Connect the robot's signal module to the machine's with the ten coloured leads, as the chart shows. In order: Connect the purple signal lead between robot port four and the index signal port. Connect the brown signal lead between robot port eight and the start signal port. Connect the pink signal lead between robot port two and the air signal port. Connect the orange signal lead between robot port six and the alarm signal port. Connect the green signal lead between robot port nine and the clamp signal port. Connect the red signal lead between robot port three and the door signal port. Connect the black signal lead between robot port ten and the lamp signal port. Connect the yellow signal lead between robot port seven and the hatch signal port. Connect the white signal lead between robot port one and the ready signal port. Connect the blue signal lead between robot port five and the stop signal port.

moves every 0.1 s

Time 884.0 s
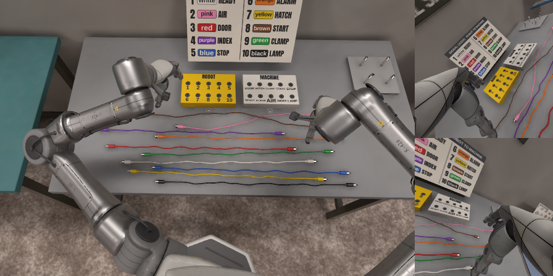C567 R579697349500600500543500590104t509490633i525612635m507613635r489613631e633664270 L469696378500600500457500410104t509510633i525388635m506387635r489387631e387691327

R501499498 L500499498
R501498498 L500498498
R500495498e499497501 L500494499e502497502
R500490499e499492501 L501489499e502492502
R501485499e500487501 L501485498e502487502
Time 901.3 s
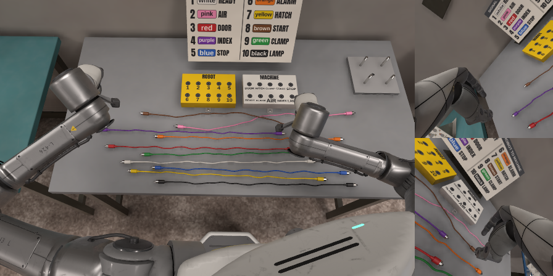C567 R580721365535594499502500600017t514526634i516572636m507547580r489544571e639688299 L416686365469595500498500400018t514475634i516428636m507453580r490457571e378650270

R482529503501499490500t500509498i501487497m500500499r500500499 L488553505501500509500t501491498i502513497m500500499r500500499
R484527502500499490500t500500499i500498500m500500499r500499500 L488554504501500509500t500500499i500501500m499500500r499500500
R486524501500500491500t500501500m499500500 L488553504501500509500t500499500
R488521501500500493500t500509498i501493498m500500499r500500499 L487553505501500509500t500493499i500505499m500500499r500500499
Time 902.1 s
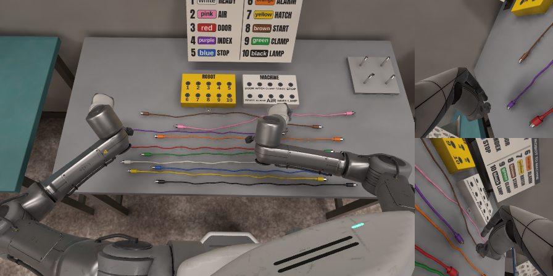C567 R569739367555583499502499600008t516533634i517567635m507547581r489544571e622694305 L404729370447585501498500400004t516464633i517436634m507453580r489457571e387674268

R495509500500500497500i499501500 L493532503501500506500i499496501
R496508500500500498500 L494525502501500504500
R497506500e494499504 L495518501500500503500e506508504
R498504499500499499500 L497513501500500502500e505506504
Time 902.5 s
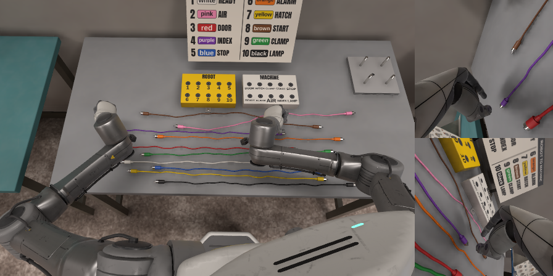C567 R567742368558581499502500600008t516533634i516568635m507547581r489543571e618695306 L401741371442582501498500400009t516467634i517432635m507453580r489457572e390681269

R499502499 L498508501e504504504
R500502499500500500500 L499505500
hold
L501500499
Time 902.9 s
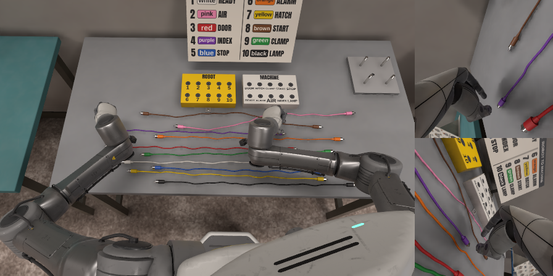C567 R567743368559581499502500600008t516533634i516568635m507547581r489543571e617695307 L400743372441581501498500400009t516467634i517432635m507453580r489457572e391681269

hold
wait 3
L501497499
L502497498
hold
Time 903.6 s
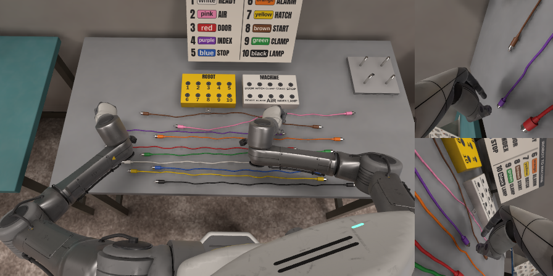C567 R567743368559581499502500600008t516533634i516568635m507547581r489543571e617695307 L401743372441581501498500400009t516467634i517432635m507453580r489457572e391681269

hold
hold
R500504499500500495500 L500504500500500505500
R500510500500500490500 L500511500500500511500
R499516500500501485500 L500519500500499515500
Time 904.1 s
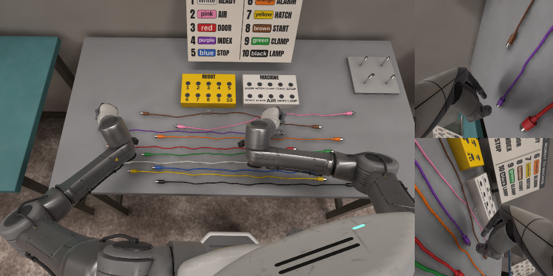C567 R567744368562578499502500600008t516533634i516568635m507547581r489543571e615695308 L400744372438578501498500400009t516467634i517432635m507453580r489457572e393684270

R499519500500501483500 L500522500500499518500
R500518499500501483500 L501521500500500517500
R500515499500500486500 L502517499501500515500
R500512499500500492500 L502513499501500509500
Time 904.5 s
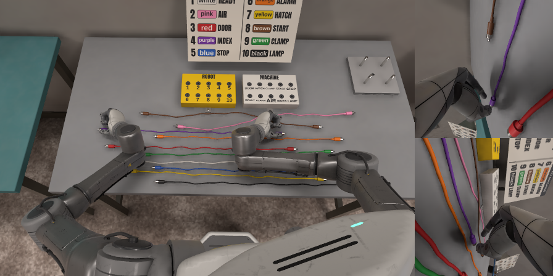C567 R567752368580560497503500600008t516533634i516568635m507547581r489543571e604697309 L399753372420560501499500400009t516467634i517432635m507453580r489457572e401692273

R501511499500500497500 L502511499500500504500
R501508500 L501507499
R501505502 L501505499
R501502503
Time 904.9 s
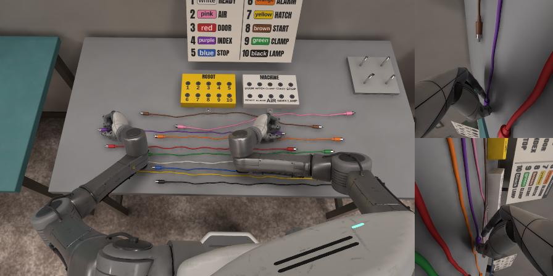C567 R567755369582558497503500600008t516533634i516568635m507547581r489543571e601698309 L400757372418557501499500400009t516467634i516432635m507453580r489457572e404694274

R501501502
R500502501 L501501498500500500500i500499500
R500503500
R501503500
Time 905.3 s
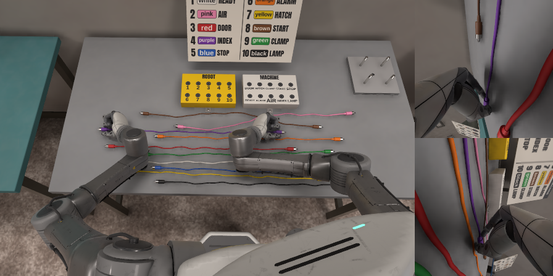C567 R567757370582558497503500600008t516533634i516568635m507547581r489543571e600698309 L400757372418557501499500400009t516467634i516432635m507453580r489457572e404694274

R501502499 Li500499501
Lt500501501
R501501499500500500500
Ri500501501 Li500499500
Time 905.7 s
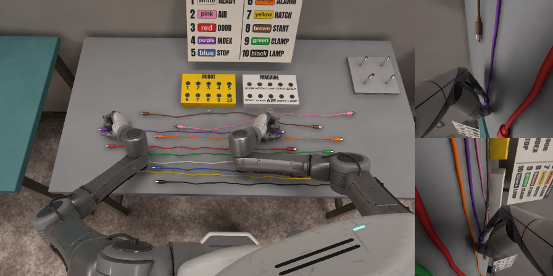C567 R567757370582558497503500600009t516533634i516568635m507547581r489543571e600698309 L400757372418557501499500400009t516467635i516432636m507453580r489457572e404694274

hold
Ri500502501 Lt500501500
hold
Ri500500501 Lt500499500
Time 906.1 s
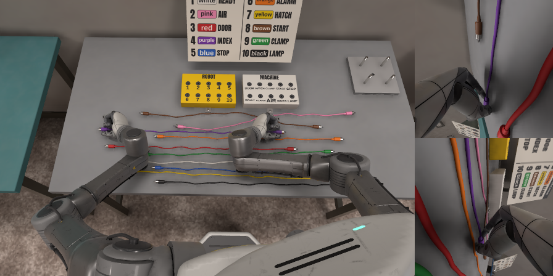C567 R567757370582558498503500600008t516533634i516568636m507547581r489543571e600698309 L400757372418557501499500400009t516467635i516432635m507453580r489457572e404694274

Rt501504500i501496500 Lt501495500i501504500
Rt501505500i501494500 Lt501494500i501505500
Rt501505500i501492499 Lt501493500i501506500
Rt501506500i501492499 L500501499t501493499i501507499
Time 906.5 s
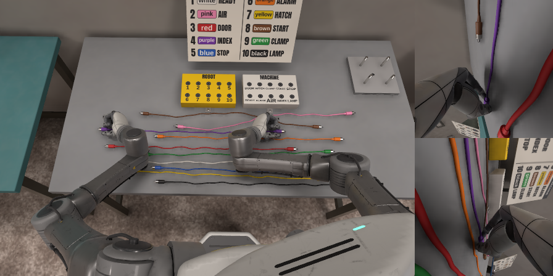C567 R567757370582558498503499600004t516535635i517565637m507547581r489543571e600698309 L400757372418557501499500400005t516465635i517434636m507453580r489457572e404694274

Rt501506500i501491499 Lt502492499i501507499
Rt501508498i502491497m500500499 Lt501495499i501504500
Rt502518493i504481492m500500497r500500497 Lt502485495i502512496m500500499r500500498
Rt503528488i505472486m500500496 Lt503475491i504522491m500500496r500500497
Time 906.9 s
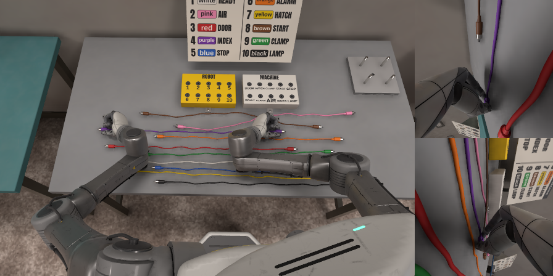C567 R567757370582557498503499600001t516538635i517563636m507547579r489543571e600698309 L400757372418557501499500400002t516463635i517437636m507453580r489457571e404694275

Rt503528488i506470486r500500497 Lt504469487i506529486r500500497
Rt503527489i505469486m500500497r500500497 Lt503470487m500500497r500500497
Rt503527489m500500497r500500497 Lt504469487m500500497r500500497
Rt503527489m500500497r500500497 Lt504469487m500500497r500500497
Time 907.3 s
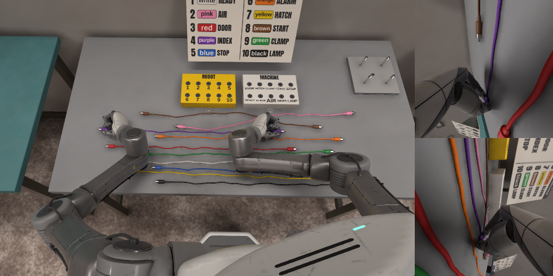C567 R567757370582557498503499600000t517539634i517562636m507547575r489544566e600698309 L400757372418557501499500400000t517461635i517438636m507452575r489457567e404694275

Rt503527488m500500497r500501497 Lt503470487m500500497r500499497
Rt503527488m500500497r500501497 Lt503470487m500500497r500499497
Rt503527488m500500497r500501497 Lt503469487m500500497r500499497
Rt503527488m500500497 Lt503470487m500500497r500499497
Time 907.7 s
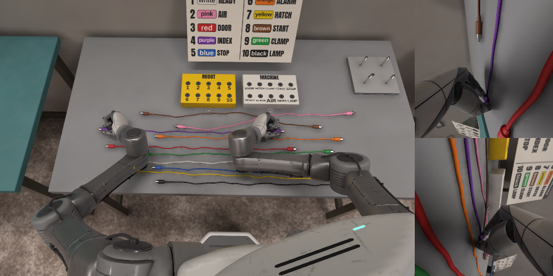C567 R567757370582558498503499600000t517539634i517562636m507548571r489545562e600698309 L400757372418557501499500400000t517461635i517438636m507452572r489455563e404694275

R501501498t503527488m500500497r500501498 L501500499t503470487m500500497
R501498498t503527489m500501497 L501497499t503470487m500500497r500499498
R501493499500500501500t503527489r500502499e504495505 L502492499500500499500t503470487m500499498r500499499
R502485500500500502500t503527489i506470485 L503484500500500498500t503474490i505525489r500499499e493492502
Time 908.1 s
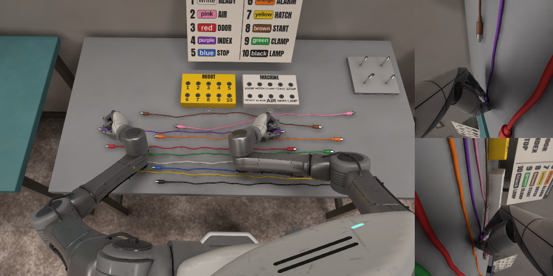C567 R567756370582558497503500600000t517538634i517562636m507549568r489546560e601698309 L400756372418558501499500400000t517461635i517438636m507452568r489454560e403694274

R502478501500500505500t502519493i504478491 L506478500500500495500t501482494i503517494
R502475501500500508500t501512496i503485494 L510474502500500492500t501485495i502514495
R502478501500500509500t501514496i502483494 L511477503500500491500t501485495
R502484501500500508500t502518494i502481492 L510482503500500492500t501485495
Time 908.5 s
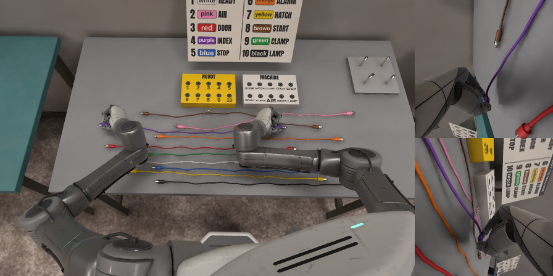C567 R567747371576566498503500600002t516537634i518561636m507549568r489547560e607695311 L403747373424565501499500400001t517461635i517437636m507451568r489454560e399689274

R501491501t502521492i503478491 L506490502t501485495
Rt501514496i501485495 L503495500500500498500t501485495
Rt502514496 Lt501485495
R501499499t502514496i499485494 Lt501485495
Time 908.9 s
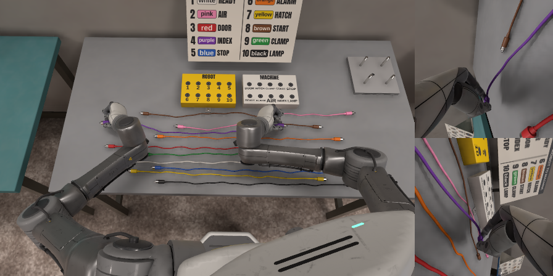C567 R567745371573568498503500600002t516537635i518561636m507549567r489547560e609694311 L405745374427569501499500400001t516462635i517437636m507451568r489454560e398689274

L501499499t501485495
Lt501485495
R501499499500500501500 Lt501485495
Lt501485495
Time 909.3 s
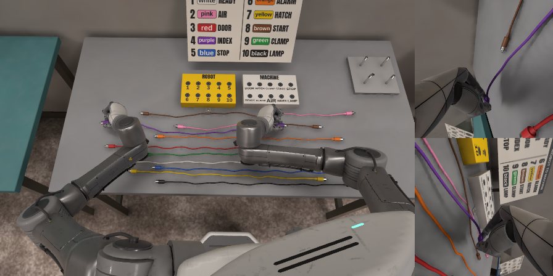C567 R567745371573568498503500600002t516537635i517561636m507549568r489547560e609694311 L405745374427568501499500400001t516462635i517437636m507451568r489454560e399689274

R501496500500500502500 L504495500500500499500t501485495i503515494
R502491501500500503500 L508490502500500497500t501485495
R503485503501500507500 L515484506501500494500t501485495
R504481506501500510500 L522480509501500490500t501485495i502515495
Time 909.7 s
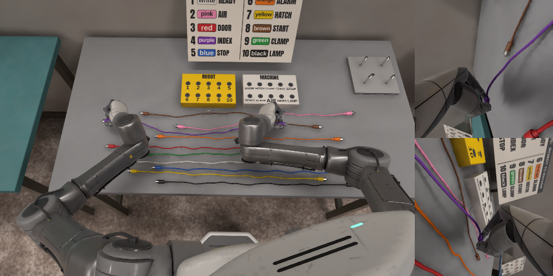C567 R567742372569572498503500600002t516537635i517561636m507549568r489547560e611693311 L407742375430572501499500400001t516462635i518437636m507451568r489454560e399688275

R505479509500500513500 L532477513500500487500t501485495e505496517
R507478512500500516500 L539477517500500484500t501485496e508497521
R507480514500500518500 L544479520500500482500t501485495i502516494
R507483514500500519500e523492497 L546482521500500480500t501483495i503517494
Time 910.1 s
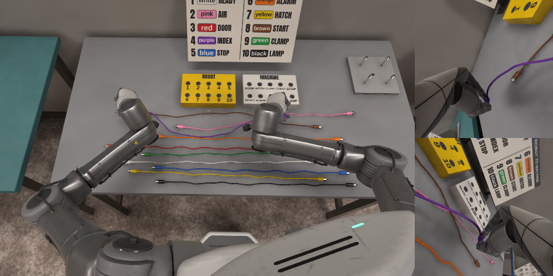C567 R568734377552585498503500600002t516537635i517561636m507549568r489547560e619690310 L423734382447585501499500400001t516462635i517437636m507451568r489454560e401687282

R507485514501500520500 L548484521500500480500t501485495i503515494
R507486514501500520500t503517494i503484494 L548486520500500480500t501484495i503516494
R508488514501500520500t503520493i503481493 L548487520500500480500t501485495
R508489515501500520500t504523491i504479491 L547488521500500481500t501485495
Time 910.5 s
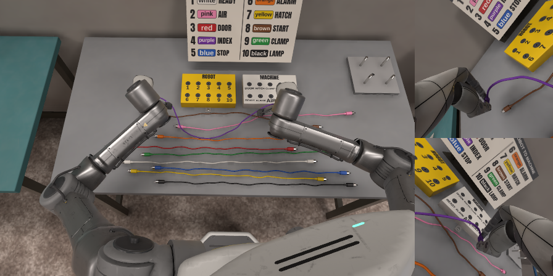C567 R570730383527596499503500600001t516537634i517561636m507549568r489547560e628688307 L443729391473596500499500400001t516462635i518437636m507451568r489454560e409690291

R508491515501500520500t504525490i505475489 L548490521500500481500t501485495i502515495
R507493515500500520500t504527489i505472487 L548492521501500481500t501483494i502517494e524504521
R507495515501500519500t504528488i504470486 L548494521501500481500t502480493i503520492
R507497515501499519500t505529488i506471486 L547496522501500481500t502477492i504523491
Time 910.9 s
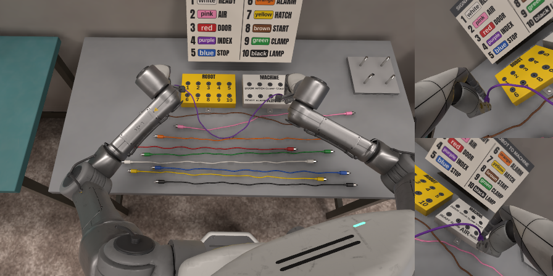C567 R571727389503600499503501600001t516538634i517561636m507549567r489547560e634688303 L461727399496600500499500400001t517461635i517437636m507451568r489454560e419692299

R507499514501499519500t505529488e511499491 L547498521501501481500t502475490i504526489
R507500514501500519500t505528488e510499492 L548499521501500481500t503472489i500528487
R507500514501500519500t505529488e507501493 L548500521501500481500t504471487i496529485
R507500515501500519500t505529488 L548500521501500481500t504471487i502530485
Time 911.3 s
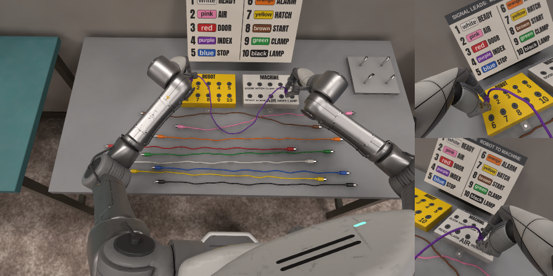C567 R573727396474596500502500600001t516538634i517561636m507549567r489547560e639688299 L485726409526597499498500400000t517461635i517438636m507451568r489454560e432694306

R507501515501500519500t505529488 L546501521501500481500t505470487i506529486
R506502515500500518500t505529488 L545501521501500481500t504470487
R505505512500500517500t505529488 L539505517501500483500t504470487
R504510509501500515500t505529488 L530510513501499485500t504470487
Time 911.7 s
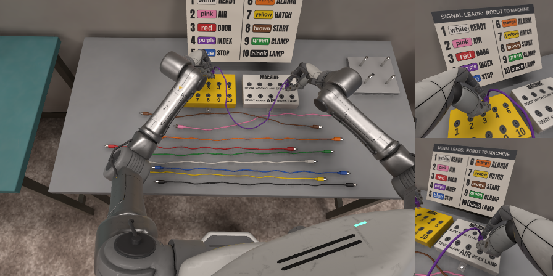C567 R575727403450587500501500600001t516538634i517561636m507549567r489547560e640688297 L505727417550587498497500400000t517461635i517438636m507451568r489454560e445695311

R503516504501501511500t505529488 L517516507501499490500t504470487
R501520501t505529488 L506520502501499495500t504470487
R499520499500500502500t505529488 L499520499t504470487
R499516499t505529488 L497517498t504475490i505524489
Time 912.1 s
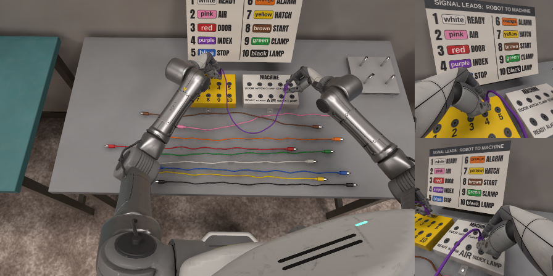C567 R575734404441581501502500600001t516538634i517561636m507549567r489547560e638691296 L510734420558582499498500400000t517461635i517438636m507451568r489454560e450697311

R499511499t504525490i505474488 L498512499500500500500t503484495i503516494m500500499
R499507498t504526489i505473487 L499507499t502486496i502515495
R499503498t503518494i503481493 L500503499
Rt503514496i502486495 Lt502485495
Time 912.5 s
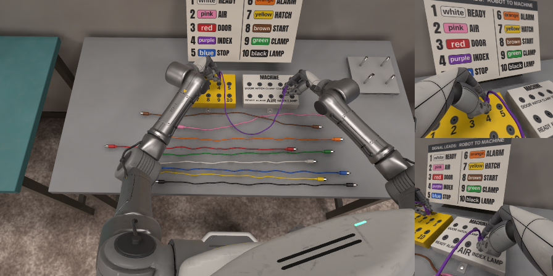C567 R575738404441581501501500600001t516538634i517561636m507549567r489547560e637692295 L510738420558581499498500400002t516462635i517438636m507451567r489454560e450697311

Lm500500501
hold
hold
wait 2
R498498499 L498499498
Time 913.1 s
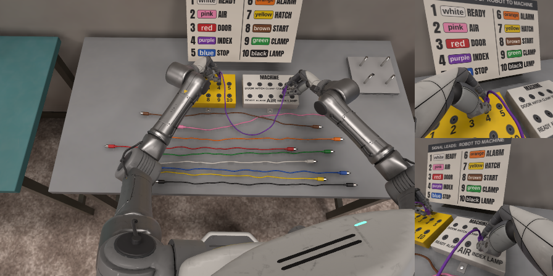C567 R575738404441581501501500600002t516537635i517562636m507549567r489547560e637692295 L510738420558582499498500400002t516462635i517437636m507451568r489454560e450697311

hold
hold
hold
R499502500 L499502499
R499505500 L499505498
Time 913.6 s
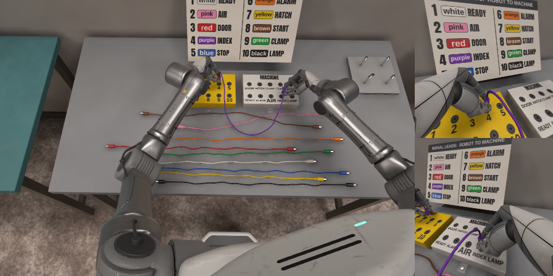C567 R575738404441581501501500600001t516537635i517562636m507549567r489547560e637693295 L509739420558582499498500400002t516462635i517437636m507451568r489454560e450697310

R499505500 L499506498
R499504499 L499504498
R499503499 L499503499
R499503498 L499503499
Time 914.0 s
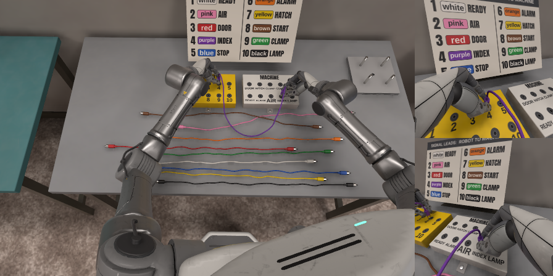C567 R575741405441581501501500600001t516537635i517562636m507549567r489547560e636693296 L509741419558582499498500400002t516462635i517437636m507451568r489454560e451698310

R499503498 L500503499
R499504499 L500503498
Rt503516495i503484494 L499503498499500500500t502482494i503518493
Rt503519494i503481493 Lt503479493i504521492
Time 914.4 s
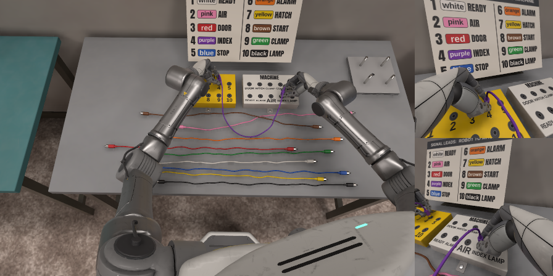C567 R575742405441581501501500600001t516537635i517561636m507549567r489547560e635693296 L509742419558581499498500400001t516462635i517437636m507451568r489454560e451698310

R500502499t504522492i504479491 L499502499t503476491i504523490
Rt504524491i504476490 L500502499500500500500t503474490i504526489
Rt504527489i504473488 L500501499t504471488i502528486
Rt505529487i502471485 Lt504470487i499529485
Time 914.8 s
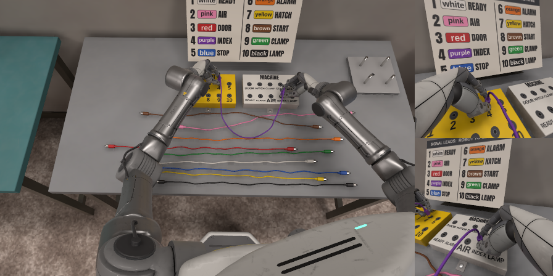C567 R575742404441581501501500600001t516538634i522561636m507549567r489547560e636693296 L509742419558581499498500400000t517461635i522438636m507451568r489454560e451698310

Rt505528488 Lt505470487
Rt505528488i505471486 Lt505470487i506528486
Rt505528488
hold
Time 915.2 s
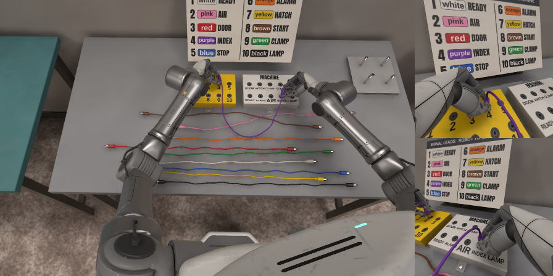C567 R575742405441581501501500600000t517538634i517561636m507549567r489547560e636693296 L509742419558581499498500400001t516462635i517438636m507451568r489454560e451698310

R500503499 L499503500t505470487
R500505499 L499505501t505470487
R500507499 L499507500t505470487
R500508500 L499509499t505470487
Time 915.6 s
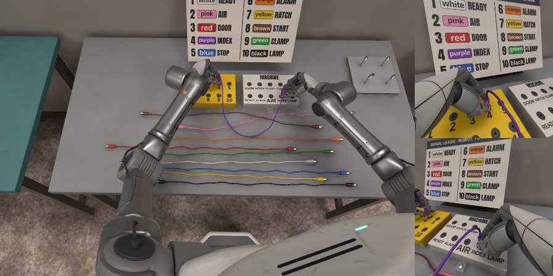C567 R575742405441581501502499600000t517538634i517561636m507549567r489547560e635693296 L509743420559581499498500400001t516462635i517438635m507451568r489454560e452697311

R500509500 L499509499t505470488
R500510499 L500510500t505470488
Lt505470488
Lt505470488
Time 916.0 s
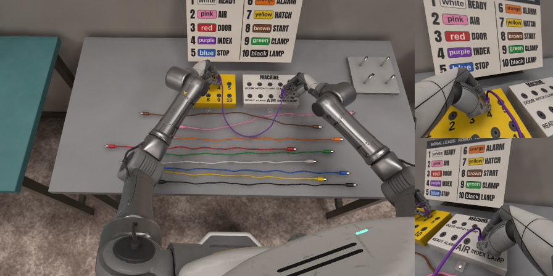C567 R575743405441581501501499600000t517538634i517561636m507549567r489547560e635694296 L509744420559581499498500400001t516462635i517439635m507451568r489454560e452697311

Lt505470487
Lt505469487i505527487
R499503499 L499503499t505469487
R499501499 L499501499t505469487
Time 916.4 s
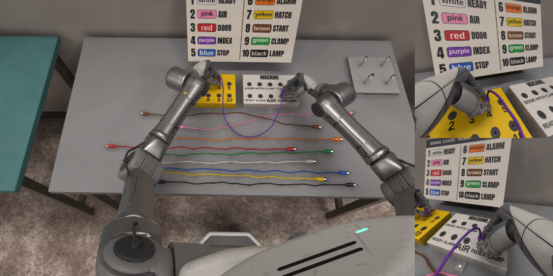C567 R575744405441581501501499600000t517538634i517561636m507549567r489547560e635694296 L509744420559581499498500400001t516462635i518439635m507451568r489454560e452697311

Lt505469487
R500501499 Lt505469487
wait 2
Rt504520493i504479492 Lt504478492i503520492
Rt501506498i501494498 Lt501493498i501506498
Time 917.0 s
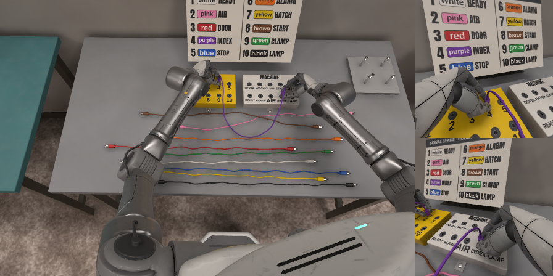C567 R575744405441581501501500600001t516538634i517561636m507549567r489547560e635694296 L509744420558581499498500400001t516462635i518439635m507451568r489454560e452698311

Rt500499500i499500500 Lt500501500i499500500
Ri498500500 Li499500500
Ri499501500 Li499499500
Rt500500499 L499500499t500500499
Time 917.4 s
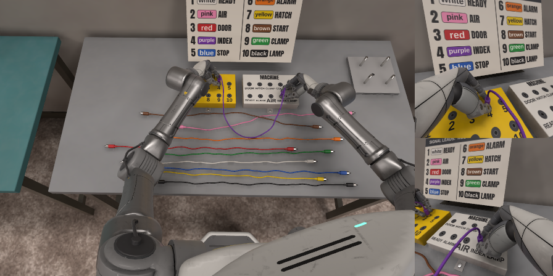C567 R575744405441581501501500600004t516535634i517563637m507549567r489547560e635694296 L509745420558581499498499400005t516465635i518437636m507451568r489454560e452698311

Rt500498499i499503499 Lt500502499i500497499
Rt499495500i499506499m500500502r500498503 Lt499505499i499494499m500500502r500501504
R499499499m500499508r500499505 Li499495500m500502507r500503507
Rt500498501m500499505r500499506 Lt500501500m500501505r500503507
